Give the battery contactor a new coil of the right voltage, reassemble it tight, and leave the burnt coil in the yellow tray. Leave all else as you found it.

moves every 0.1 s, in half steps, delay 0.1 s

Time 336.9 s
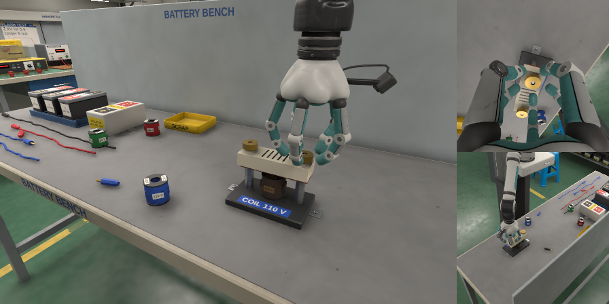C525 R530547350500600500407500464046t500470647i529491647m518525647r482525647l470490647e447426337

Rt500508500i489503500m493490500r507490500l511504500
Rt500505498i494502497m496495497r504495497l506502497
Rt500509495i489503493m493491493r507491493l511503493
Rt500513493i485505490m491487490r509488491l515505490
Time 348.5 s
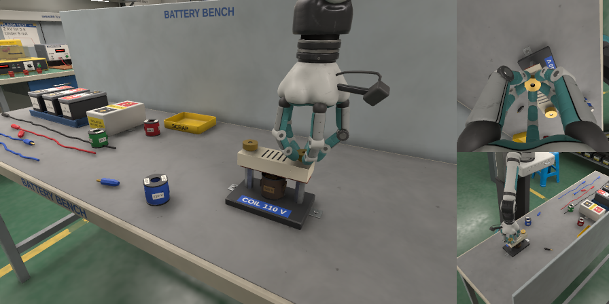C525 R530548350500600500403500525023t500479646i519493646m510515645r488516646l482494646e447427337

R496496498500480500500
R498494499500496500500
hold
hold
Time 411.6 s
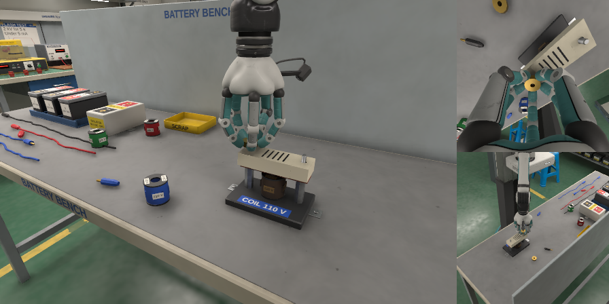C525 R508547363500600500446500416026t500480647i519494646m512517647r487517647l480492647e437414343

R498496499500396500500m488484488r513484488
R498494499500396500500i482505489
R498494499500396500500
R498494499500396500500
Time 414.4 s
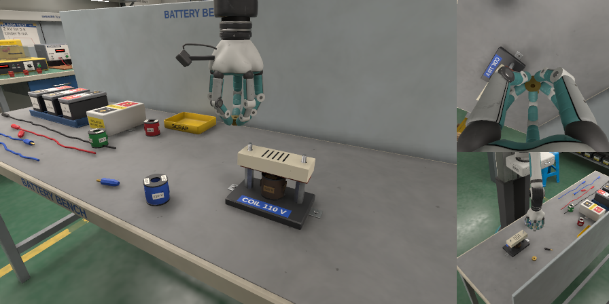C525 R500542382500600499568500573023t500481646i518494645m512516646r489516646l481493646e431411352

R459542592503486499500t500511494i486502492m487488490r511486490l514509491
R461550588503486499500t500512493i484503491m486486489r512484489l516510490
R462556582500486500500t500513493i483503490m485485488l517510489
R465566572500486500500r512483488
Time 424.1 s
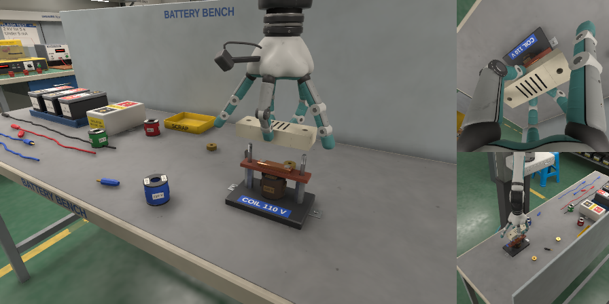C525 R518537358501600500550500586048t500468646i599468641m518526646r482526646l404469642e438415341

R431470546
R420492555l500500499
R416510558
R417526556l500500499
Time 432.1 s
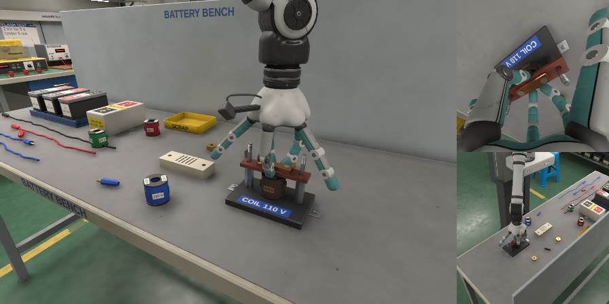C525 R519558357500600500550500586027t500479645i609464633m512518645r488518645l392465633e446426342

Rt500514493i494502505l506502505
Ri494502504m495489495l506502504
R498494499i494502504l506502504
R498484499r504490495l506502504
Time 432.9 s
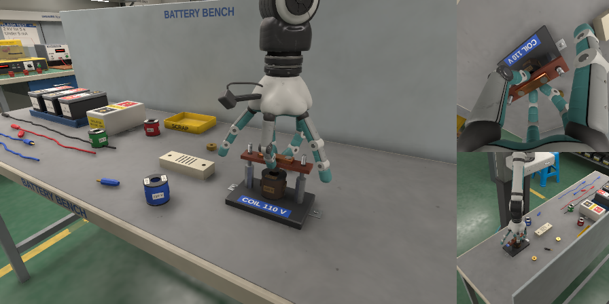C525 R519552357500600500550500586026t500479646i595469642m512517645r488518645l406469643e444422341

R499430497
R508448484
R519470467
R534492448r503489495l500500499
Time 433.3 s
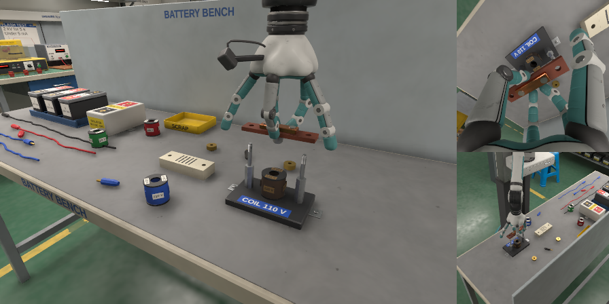C525 R520538355500600500550500586026t500479645i590471645m512517645r488518645l409470645e439415339

R545506431m497488494l499500499
R549518422m497488495l500500499
R550528420l502501501
R548538424
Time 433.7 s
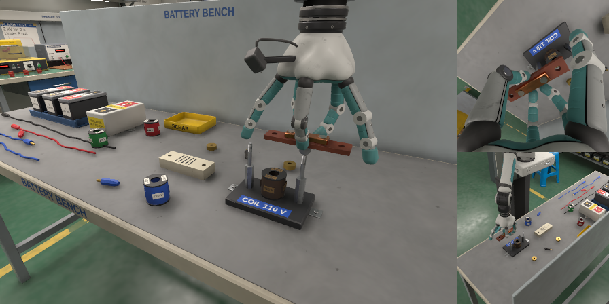C525 R530539341500600500550500586026t500479646i590471645m512517645r488517645l409470644e444421333

R547546427501500498500
R541556433
R537562438
R530570450
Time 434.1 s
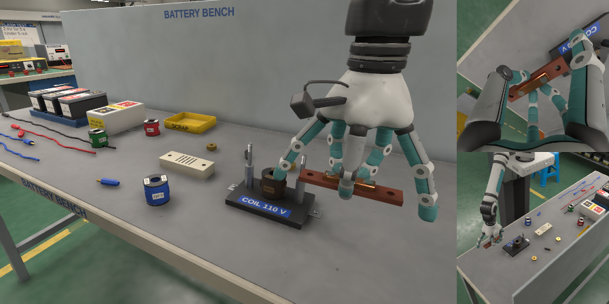C525 R541550325499600501550500586026t500479646i590471645m512517646r488517645l411471645e453435326

R520574465
R509564482
R504548493
R499528497t500515492m498488495r502489496
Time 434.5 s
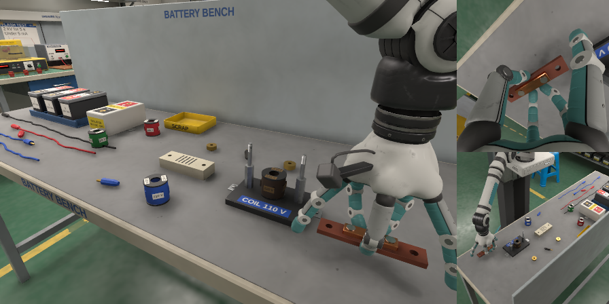C525 R546566317499600500550500586026t500479646i590471645m512517646r488517645l411471645e458451322

R496516498
hold
R497498501
hold
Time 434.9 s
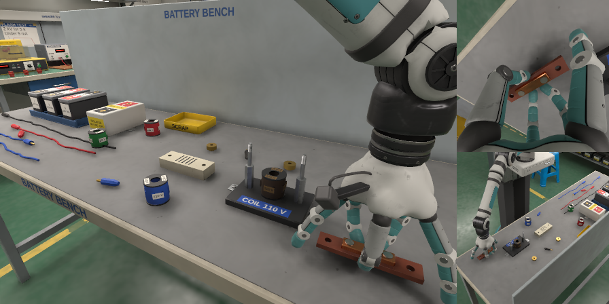C525 R546570317500600500550500586026t500479646i590471645m512517646r488517646l411471645e459455321

hold
R497498501500502500500t500511494m497491496r502492496
Rt500504498m499497499r500497499
Rt500499500m501500500r499500500
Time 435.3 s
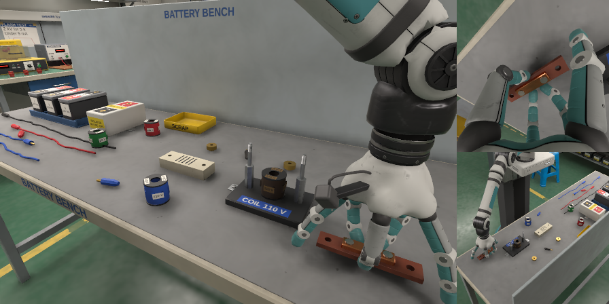C525 R546570317500600500551500586027t500478646i590471645m512517646r488518646l411471645e459455321

R496496498m501501500r499501500
R496494498500498500500
R498488499t500499500m501501500r499501500
R498472499t500497500m502502500r498502500
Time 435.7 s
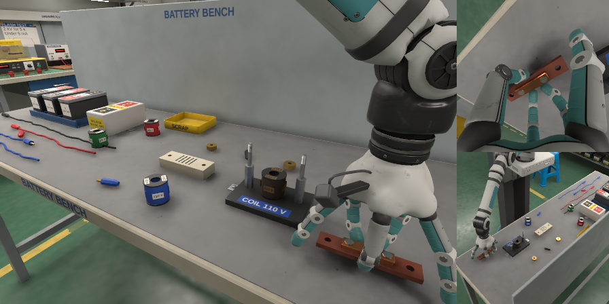C525 R546570317500600500550500586030t500477646i590471645m513519646r487519646l411471645e459455321

R496454503t500493500i508498496m505506500r496506500l492497496
R491434509t500490500i513496492m507508500r494508500l487496492
R483422520t500488500i513496492m507510500r492510500l487496492
R471420539t500488501i511496492m507510501r492510501l487496491
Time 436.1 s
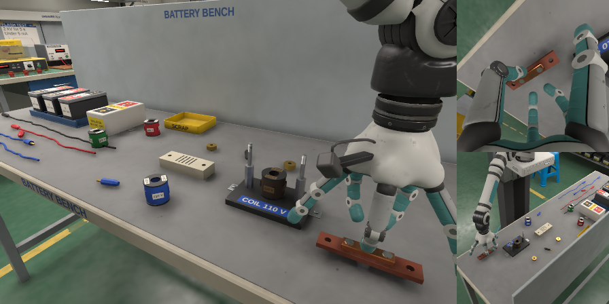C525 R545559318500600500550500586046t500468646i599468640m518525646r482525646l403468641e457448322

R459428558t500488501i511496491m507510501r492510501l490496492
R451440569t500489500i509497493m507510500r493510500l491497493
R446452574t500493500r495507500l494498495
R444462577
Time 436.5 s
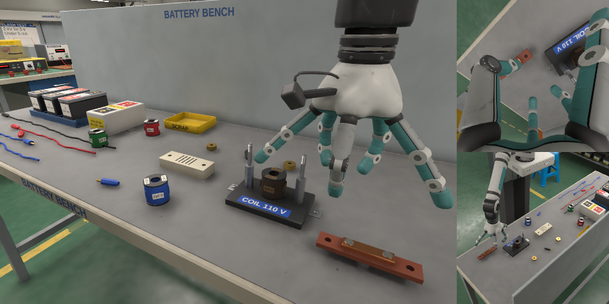C525 R536545332500600500550500586075t500453647i611464631m526536647r473537647l389464631e450430328

R444470579i501500499
R442482578i502499498l499500499
R446492574
R456506558
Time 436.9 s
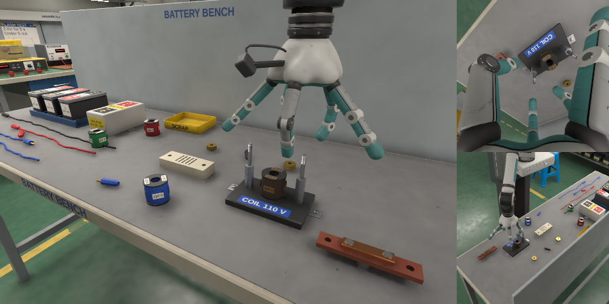C525 R524540349500600500550500586080t500452647i612464630m528539646r472539647l388464629e442419336

R471522539
R484542519
R494556503
R498554499
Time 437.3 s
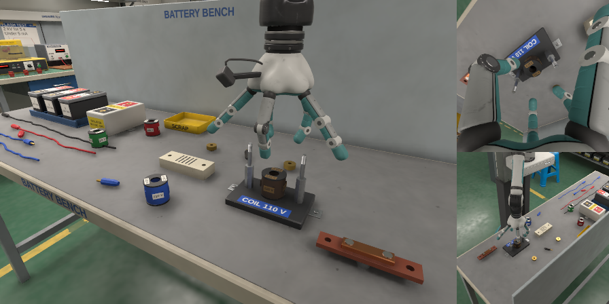C525 R519547356500600500550500586081t500452647i613463629m528539646r472539647l387464629e441418340

R498540499
R498522499
hold
hold
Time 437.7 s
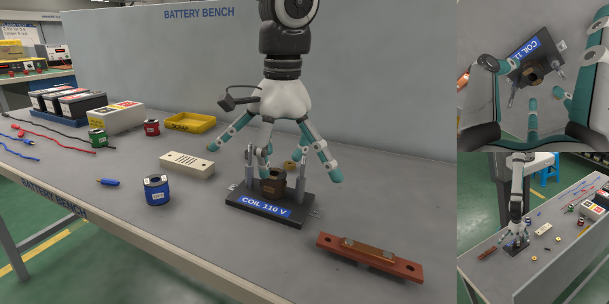C525 R519555356500600500550500586081t500452647i613463629m528539646r472539647l387464629e445424341

R498498499
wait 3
R496510500t500504500m498497500r502497500
R496524498t500507500m496494500r504494500
R498530499t500510500m494492500r506492500
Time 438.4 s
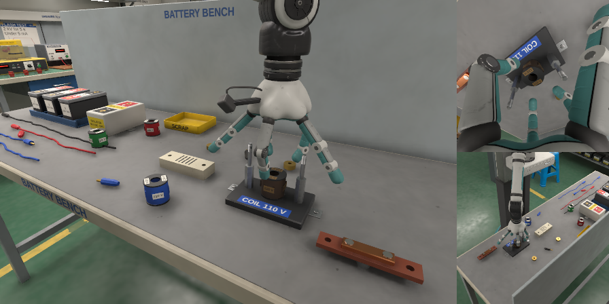C525 R519555356500600500550500586079t500452647i613463629m528539646r472539647l387464629e445424341

R500528500t500511500m494491500r506491500
R498522499t500511500m493491500r507491500
R498514499t500511500m493491500r507490500
R498506499t500506500m494491500r506491500
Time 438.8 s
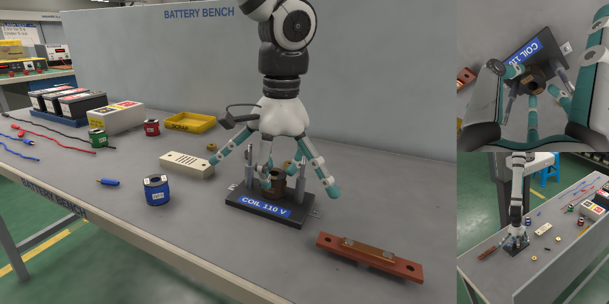C525 R519562356500600500550500586055t500466647i613463629m521529647r479529647l387464629e447428342

Rt500506500m497496500r503496500
Rt500504498m499498499r502498499
Rt500511495i497501502m495494496r505494496l504501504
Rt500516492i494502505m492489494r508489494l506502505
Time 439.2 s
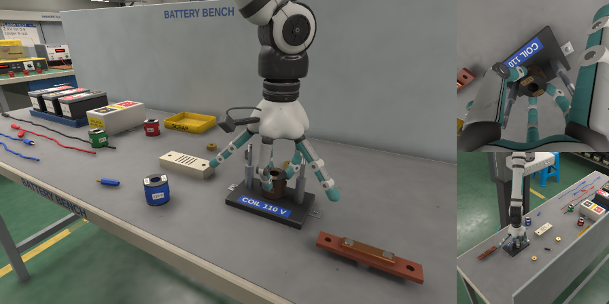C525 R519563356500600500550500586044t500470647i613463629m518525647r482524647l387464629e448429342

Rt500517492i492503507m491488493r509488493l506502505
Ri494502505l506502505
Ri497501503l506502505
R497494501i498501501l506502505
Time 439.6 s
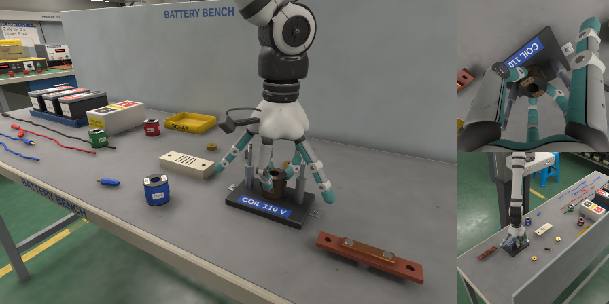C525 R519563356500600500550500586042t500472646i602467638m517524646r483524646l394466635e448429342

R497480501i498501501l506502504
R498462499i497501502l506502504
R498438499i495502503
R498416499i495502503l505501503
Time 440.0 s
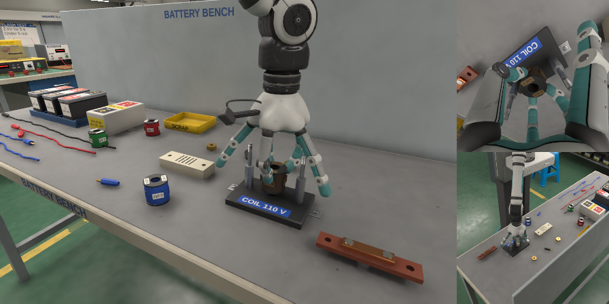C525 R519558356500600500550500586042t500472646i599468640m517524646r483524646l402468641e446427341

R497402501
R496400500i496501502
R495412506
R489430517
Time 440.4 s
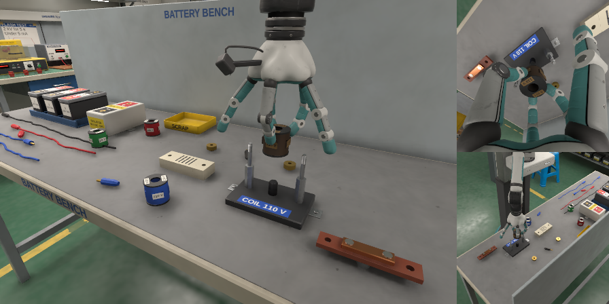C525 R519538356500600500550500586042t500472646i594470643m517524646r483524646l405469643e439416340

R475448544i497501501l501501501
R462460568
R452470583
R450478589i498500501l499500499
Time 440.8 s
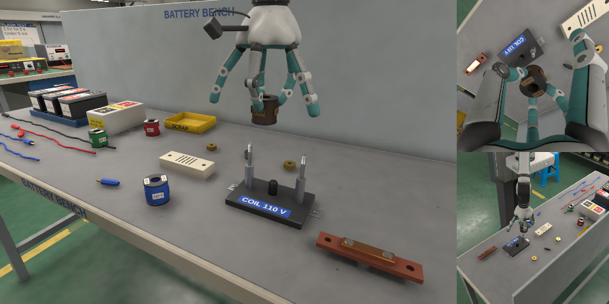C525 R513528368500600500550500586042t500472646i590471645m517524646r483524646l406470644e432409343

R449488591
R449494591
R451498592l502500501
R451498590
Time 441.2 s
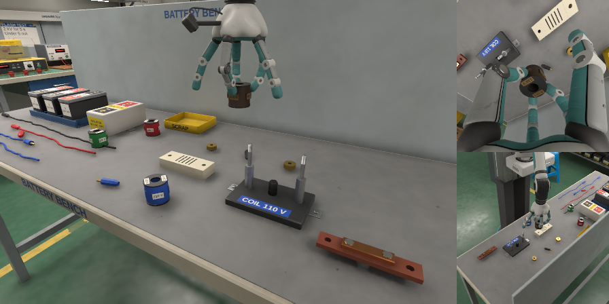C525 R502526388500600500550500586042t500472646i589471645m517524646r483524646l405469643e426406351

R450502589
R449506591
R451508592
R451510590
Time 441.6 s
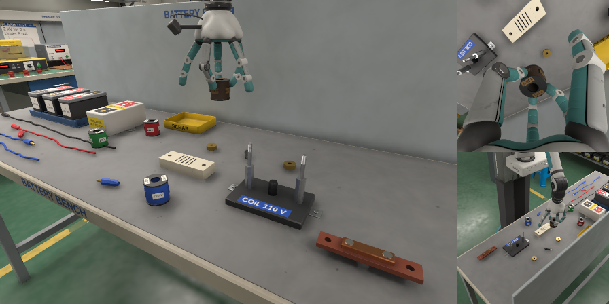C525 R491528409500600500550500586042t500472646i589471645m517524646r483524646l408470644e422407360

R452514588
R452516588
R451518587
R452520588
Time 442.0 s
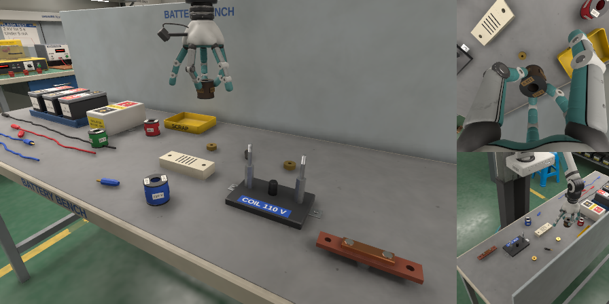C525 R481532429500600500550500586042t500472646i589471645m517524646r483524646l408470644e419411370

R453526586
R454532584
R455536583
R458542577
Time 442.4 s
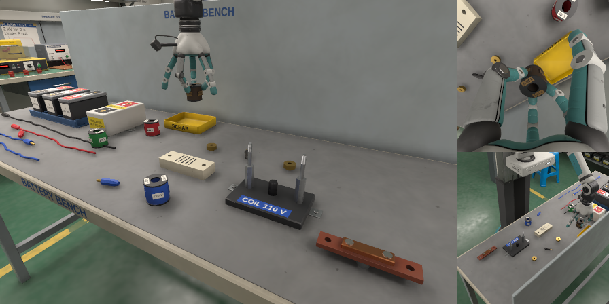C525 R470539449500600499550500586042t500472646i589471645m517524646r483524646l408470644e417419381

R464550565
R472552551
R483546529
R491534513
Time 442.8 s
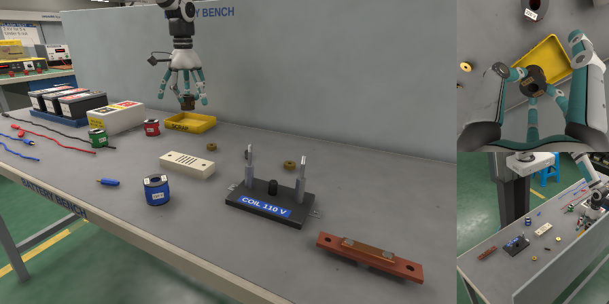C525 R463550463500600499550501586042t500472646i589471645m517524646r483524646l408470644e415430391

R497518501
R501504498
hold
hold
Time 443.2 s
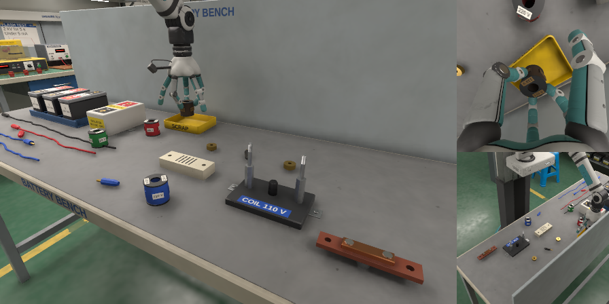C525 R462555464500600500550500586042t500472646i589471645m517524646r483524646l408470644e416434393

hold
hold
hold
R503496495
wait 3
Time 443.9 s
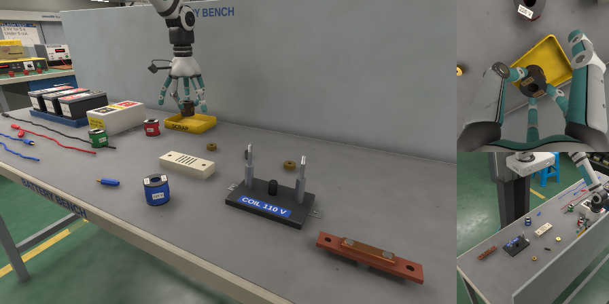C525 R463555463500600500550500586042t500472646i589471645m517524646r483524646l408470644e416434393

R499510497
R499524497
R501532498
R501532498
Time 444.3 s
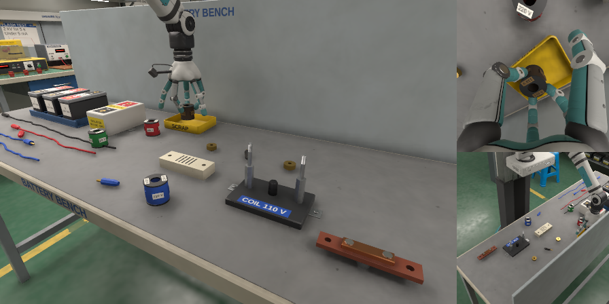C525 R462559463500600500550500586042t500472646i589471645m517524646r483524646l408470644e416436394

R500528496
R499520497
R499514497
R501508498
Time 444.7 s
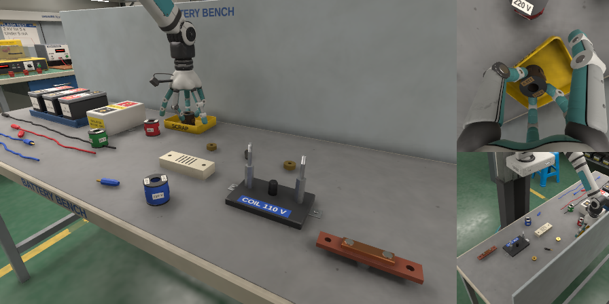C525 R462565463500600500550500586042t500472646i589471645m517524646r483524646l408470644e417440395

hold
hold
hold
R499498497500502500500t500508496m495494497r505494497
Rt500499500m500499500r500499500
